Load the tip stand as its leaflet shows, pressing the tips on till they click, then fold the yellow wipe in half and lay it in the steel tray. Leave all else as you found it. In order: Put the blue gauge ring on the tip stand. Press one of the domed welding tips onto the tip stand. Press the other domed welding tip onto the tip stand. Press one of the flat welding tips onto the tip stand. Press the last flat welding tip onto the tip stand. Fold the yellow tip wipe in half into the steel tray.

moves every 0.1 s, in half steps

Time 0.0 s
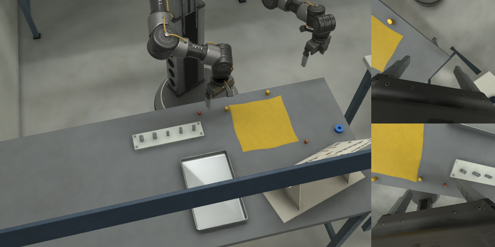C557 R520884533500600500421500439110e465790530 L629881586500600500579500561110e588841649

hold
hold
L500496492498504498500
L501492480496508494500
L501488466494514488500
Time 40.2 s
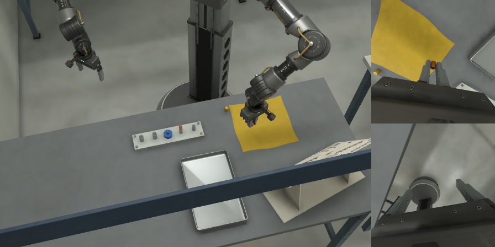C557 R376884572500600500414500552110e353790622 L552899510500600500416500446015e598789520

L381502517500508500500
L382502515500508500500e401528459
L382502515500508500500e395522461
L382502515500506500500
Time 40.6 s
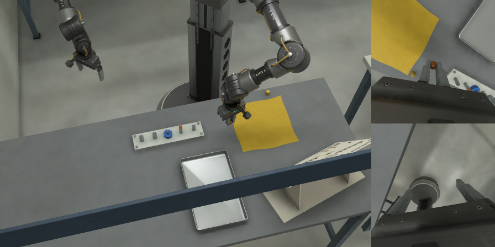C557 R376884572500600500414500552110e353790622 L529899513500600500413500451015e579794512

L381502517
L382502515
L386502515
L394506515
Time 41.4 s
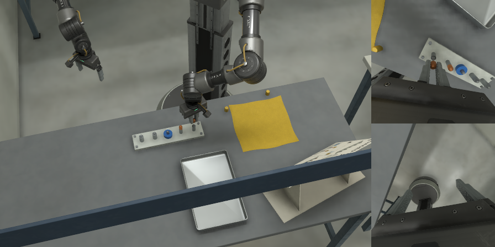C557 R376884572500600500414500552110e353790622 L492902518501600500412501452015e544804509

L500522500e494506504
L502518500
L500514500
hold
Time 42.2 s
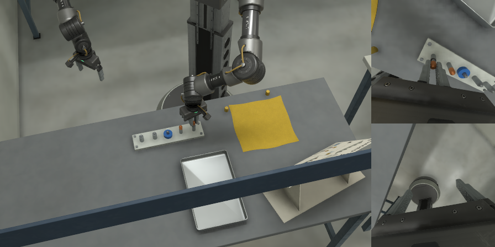C557 R376884572500600500414500552110e353790622 L492907519500600500412500452015e543805510

L500506498
L500510498
L500514500
L500516500
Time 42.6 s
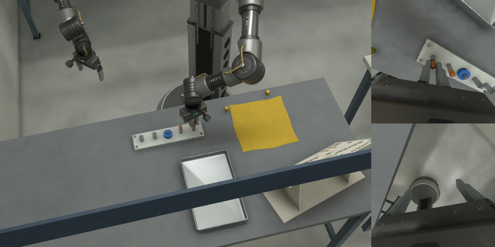C557 R376884572500600500414500552110e353790622 L492909518500600500412501452015e543806510

L500518500
L500518500
L500520500
hold
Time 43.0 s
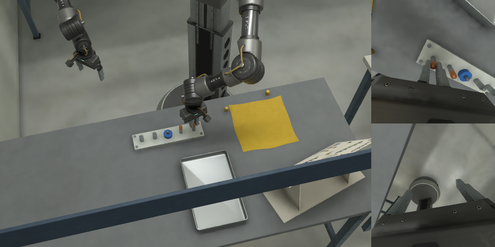C557 R376884573500600500414500552110e353790622 L492911518500600500412500452015e542807511

hold
L500506500
L500498500
hold
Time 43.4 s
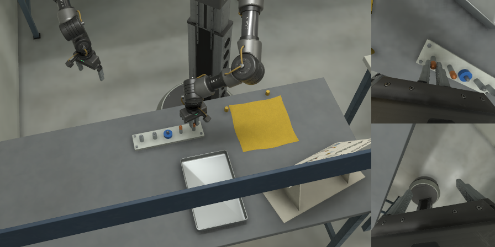C557 R376884572500600500414500552110e353790622 L492911518500600500412500452015e542807511

hold
hold
L500500500500500500517
hold
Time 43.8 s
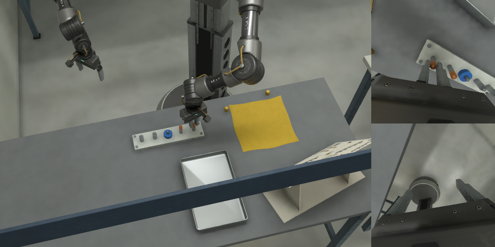C557 R376884572500600500414500552110e353790622 L492911518500600500412500452017e542807511

hold
hold
L500500500
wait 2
L500476502
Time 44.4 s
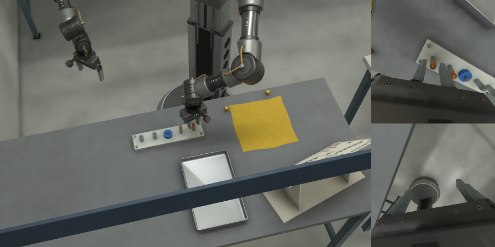C557 R376884572500600500414500552110e353790622 L492911518500600500412500452032e542807511

L506454504
L532440517
L561450536500500500506
L585470548
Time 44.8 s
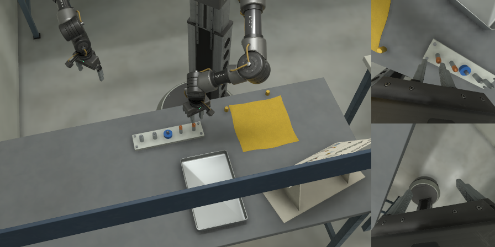C557 R376884572500600500414500552110e353790622 L497901521500600500412500452032e549802509

L598490557e584494504
L602504561e588502512
L600506561e586500516
L600506561
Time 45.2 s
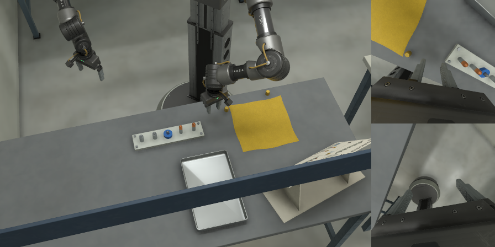C557 R376884572500600500414500552110e353790622 L517900533500600500412500452038e566802510

L600506559
L600506559
L602506559
L600506559
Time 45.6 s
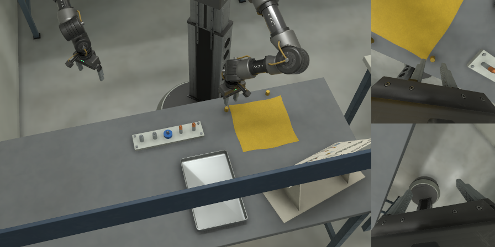C557 R376884572500600500414500552110e353790622 L537902544500600500412500452038e585802517

L600504559
L600504561
L600504561
L600506561
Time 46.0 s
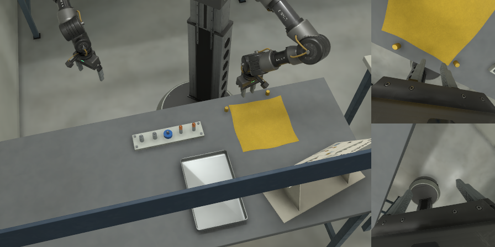C557 R376884572500600500414500552110e353790622 L554902555500600500412500452038e605798528

L598506559
L595512555
L589518551
L569530538
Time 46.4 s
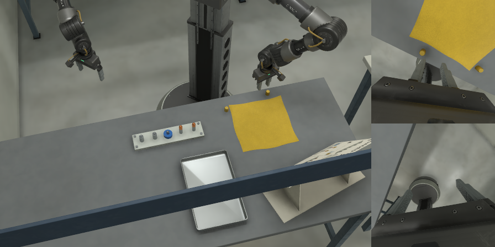C557 R376884572500600500414500552110e353790622 L576905567501600500412501452038e619792540

L547536527e506510512
L526536515
L510528506
L502516502
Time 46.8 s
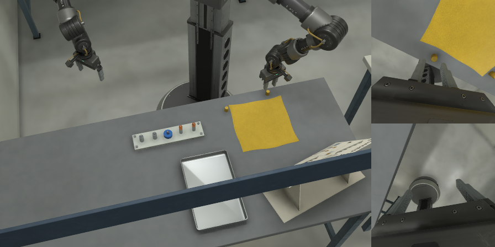C557 R376884572500600500414500552110e353790622 L582912571500600500412500452038e619794541

hold
hold
hold
L498514498
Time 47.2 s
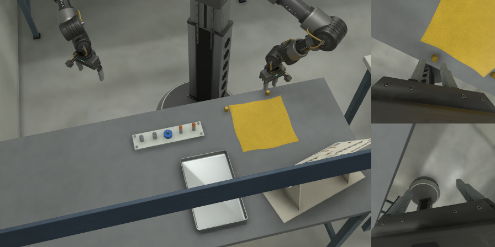C557 R376884572500600500414500552110e353790622 L582912571500600500412500452038e619795541

L494532496
L494546498
L498548498
L500538500
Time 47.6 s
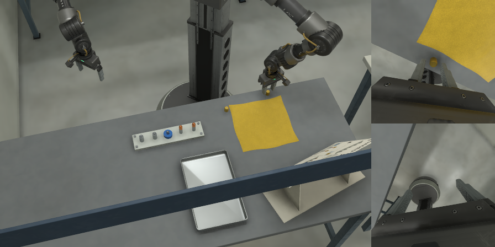C557 R376884572500600500414500552110e353790622 L582919571500600500412500452038e615801541

L500526500
L500512500
hold
L500500500
hold
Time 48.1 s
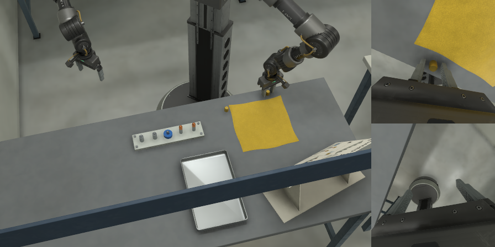C557 R376884572500600500414500552110e353790622 L581924570500600500412500452038e614804541

hold
L500500502500500500462
hold
L500500500
hold
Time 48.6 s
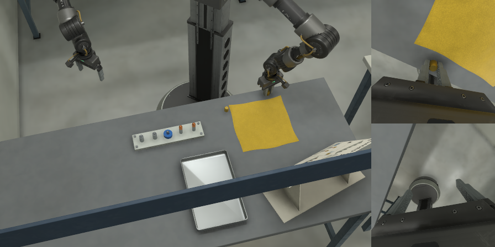C557 R376884572500600500414500552110e353790622 L581924571500600500412500452019e614804541

hold
hold
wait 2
L500476500
L500448500
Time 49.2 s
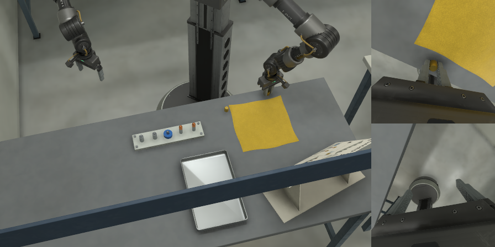C557 R376884572500600500414500552110e353790622 L581922570500600500412500452019e615803541

L494416498
L484400494
L460402483
L435420472
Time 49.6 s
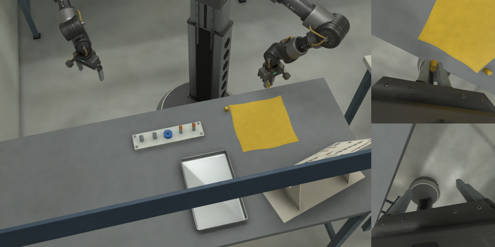C557 R376884572500600500414500552110e353790622 L580907570500600500412500452019e620790541

L411450459e461508455
L399478453e430540434
L391494447e400554419
L393500447e386552419
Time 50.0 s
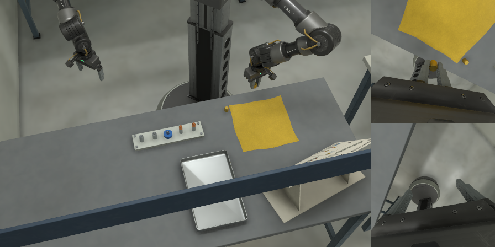C557 R376884572500600500414500552110e353790622 L562898562499600500412499452019e609795531

L393502447e376544420
L393502449e372532428
L391502449
L391502449
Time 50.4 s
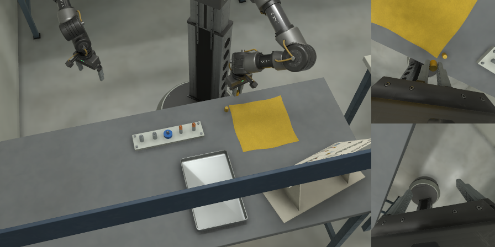C557 R376884572500600500414500552110e353790622 L539898551500600500412500452019e586801517

L393502451
L391502451
L393502451
L391500451
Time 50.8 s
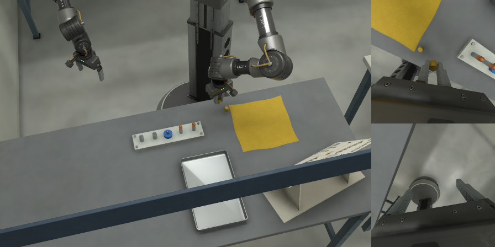C557 R376884572500600500414500552110e353790622 L518899541500600501412500452019e565803511

L393500451e404494483
L393500451
L393502449
L393502451
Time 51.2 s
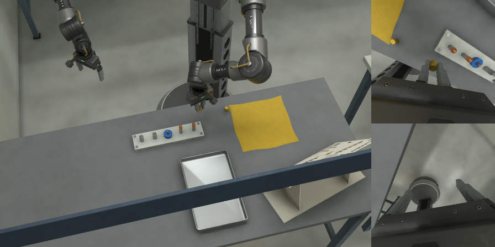C557 R376884572500600500414500552110e353790622 L496899531500600501412501452019e546802508

L395500451
L395500451
L393500451
L393502449
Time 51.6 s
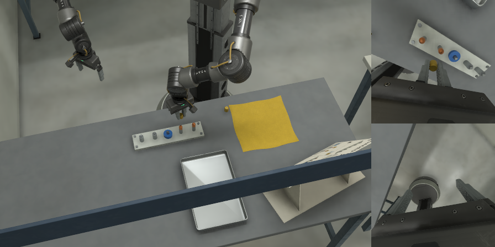C557 R376884572500600500414500552110e353790622 L475900521500600501412501452019e528802510

L393500449
L395502451
L405506457
L421512464
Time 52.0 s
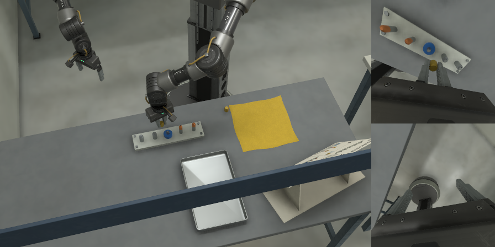C557 R376884572500600500414500552110e353790622 L455900512500600501412501452019e507801517

L449520475
L476526487
L496526496
L502522498
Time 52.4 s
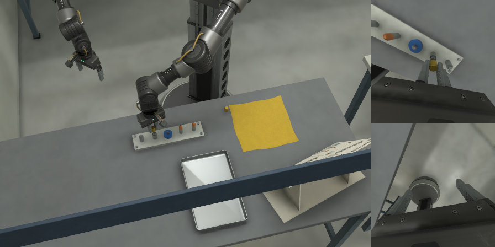C557 R376884572500600500414500552110e353790622 L448905509500600501412500452019e497804524

L502516500
L502514500
L500510500
hold
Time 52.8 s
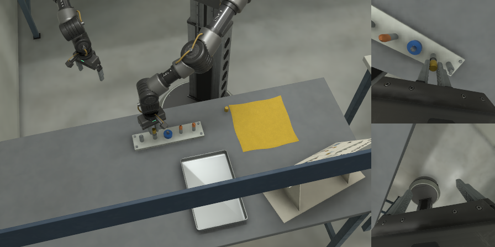C557 R376884572500600500414500552110e353790622 L448908509500600500412500452019e496806526

hold
hold
hold
L502500502
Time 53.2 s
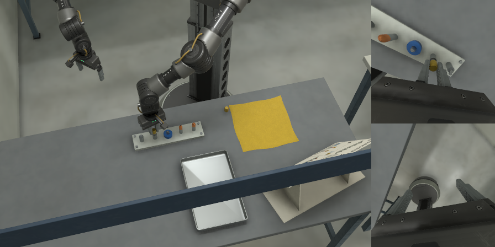C557 R376884572500600500414500552110e353790622 L448908509500600500412500452019e496806526

L502504502
L502508502
L500514502
L500516502
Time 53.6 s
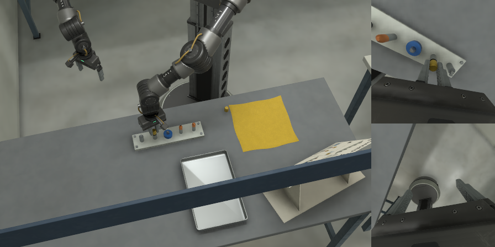C557 R376884572500600500414500552110e353790622 L448910509500600500412500452019e496807527

L500518502
L502518502
L502520502
hold
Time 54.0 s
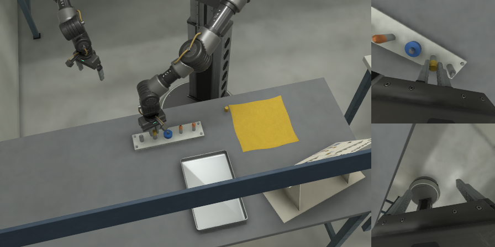C557 R376884573500600500414500552110e353790622 L448911509500600500412500452019e495808528

hold
hold
L502504502
L502498502
L500496502
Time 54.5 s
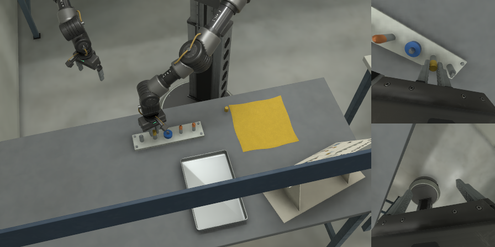C557 R376884572500600500414500552110e353790622 L448911509500600500412500452019e495808528

hold
hold
hold
hold
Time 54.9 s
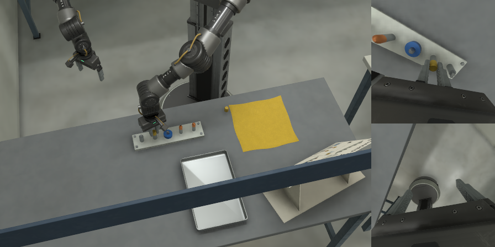C557 R376884572500600500414500552110e353790622 L448911509500600500412500452019e495808528

L500498502500500500517
L500500502
hold
hold
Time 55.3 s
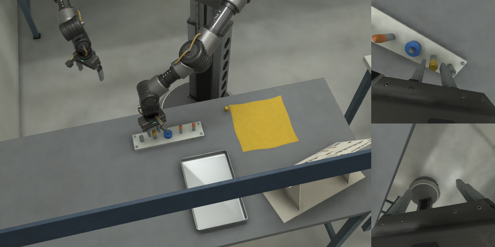C557 R376884572500600500414500552110e353790622 L448911509500600500412500452036e495808528

hold
hold
L502500500
hold
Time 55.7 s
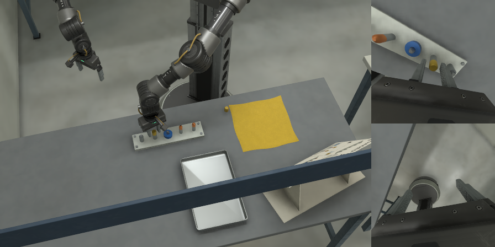C557 R376884572500600500414500552110e353790622 L448911509500600500412500452036e495808528

hold
L500500500
hold
L500498500
L500480500
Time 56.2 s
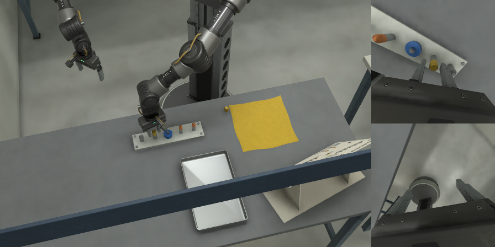C557 R376884572500600500414500552110e353790622 L448911509500600500412500452036e495808528

L500460500
L500446500e519462467
L502446500e517460468
L502454500
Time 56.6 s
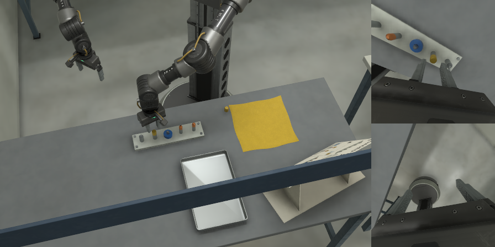C557 R376884572500600500414500552110e353790622 L448902509500600500412500452036e499802522

L502470500
hold
hold
hold
hold
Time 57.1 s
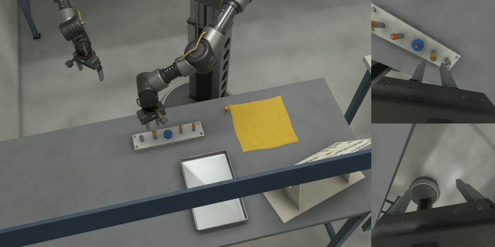C557 R376884572500600500414500552110e353790622 L448898509500600500412500452036e500799520

L500498502 B501500505
B502500513
B502500524
R502498496 L502500496 B503500533
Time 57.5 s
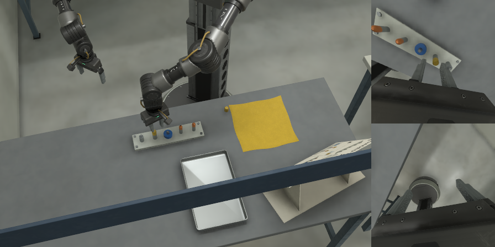C557 R379884566500600500412500548110e353790617 L454898506500600500415500448036e504799520

R504498496 L504500496 B505500542
B506500550
B507500558
L502500500 B507500565
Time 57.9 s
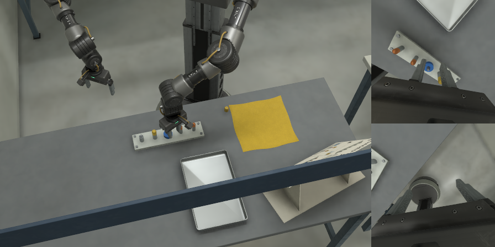C557 R391884546500600500406500534110e358790595 L474898498500600500423500436036e520799519

R502500500 B508501572
L504500500 B509501577
R504498498 B510501581
B509501582
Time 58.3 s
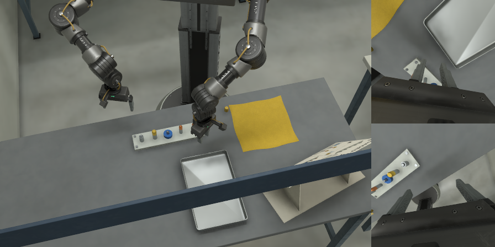C557 R411884524500600500401500515110e371790562 L502898493500600500437500422036e546799523

B509501585
B510501586
B510501585
L502500500 B510501582
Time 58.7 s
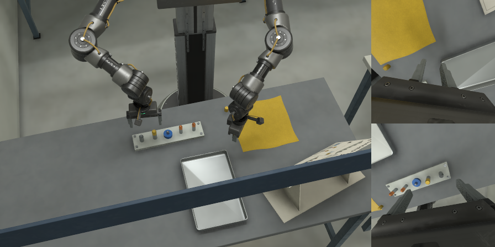C557 R442884503500600500400500490110e394790529 L537898495500600500458500409036e572799535

B509501580
B509501576
B508501571
B507501565
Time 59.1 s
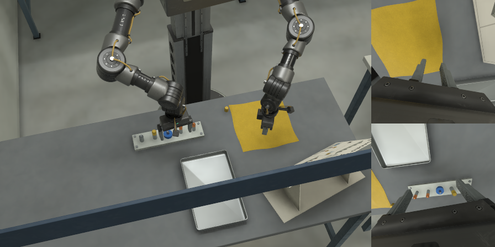C557 R477884489500600500406500466110e420790505 L571898504500600500482500402036e593799550

R498500502 B506501558
B506501551
L498498500 B505500541
B504500533
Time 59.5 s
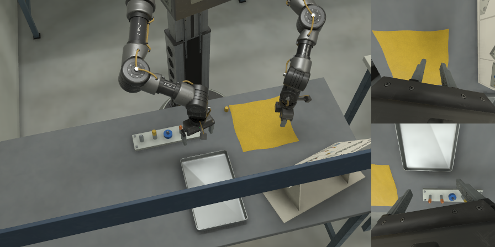C557 R498884485500600500411500454110e441790492 L589898514500600500495500400036e606799563

R496500500 L496500498 B502500523
B501500514
R494500502 L496500500
L496498500
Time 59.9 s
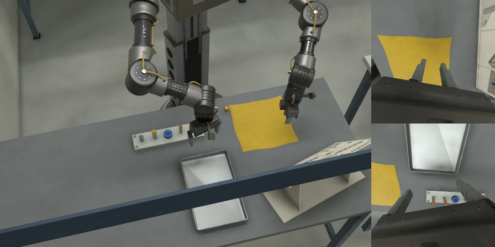C557 R503884485500600500413500451110e448790489 L593898516500600500499500400036e608799567

hold
hold
hold
hold
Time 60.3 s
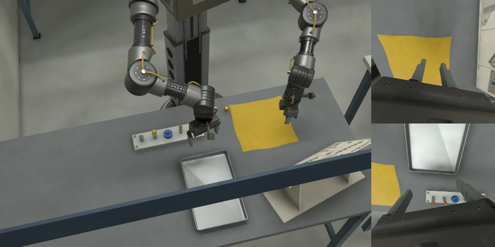C557 R502884485500600500413500451110e447790489 L593898516500600500499500400036e608799567

R507504518500492500460
R515510536500482500460
R524518557500470500460
R532522569500462500460
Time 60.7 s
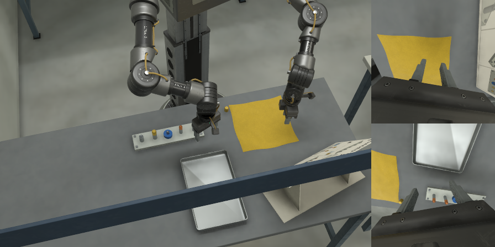C557 R505887493500600500421500439072e450792489 L593898516500600500499500400036e608799567

R538524579500458500460
R536524579500458500500
R536526581500458500500
R536524579500460500500e558522514
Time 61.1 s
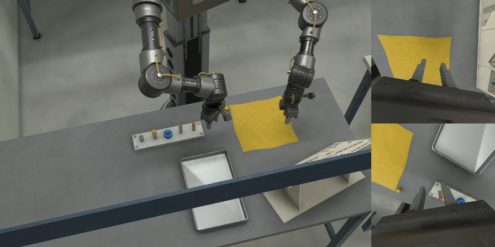C557 R513892508500600500442500419038e459797491 L593898516500600500499500400036e608799567

R536524579500460500500e560522516
R536524579500458500500e562522518
R536526581500458500500
R536524579500458500500
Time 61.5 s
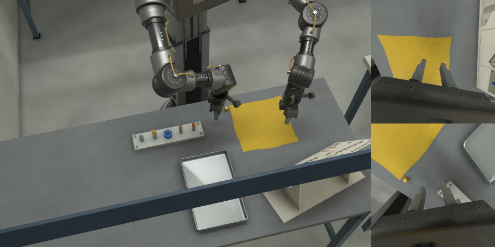C557 R520897524500600500467500406038e471802495 L593898516500600500499500400036e608799567

R536526579500458500500
R536526577500460500500
R534530575500464500500
R532536571500468500500
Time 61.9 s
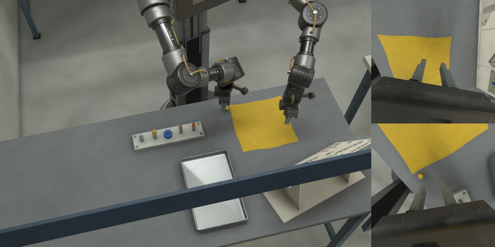C557 R527902539500600500493500400038e484808502 L593898516500600500499500400036e608799567

R526544559500480500500
R519548547
R509542526
R506530510
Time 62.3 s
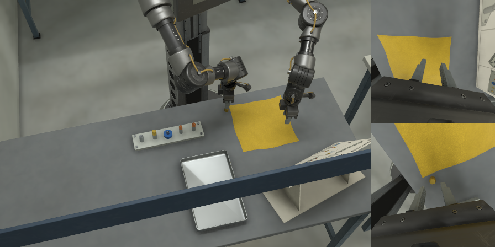C557 R531911547500600500499500400038e490816509 L593898516500600500499500400036e608799567

R500516502
R500506500
hold
hold
hold
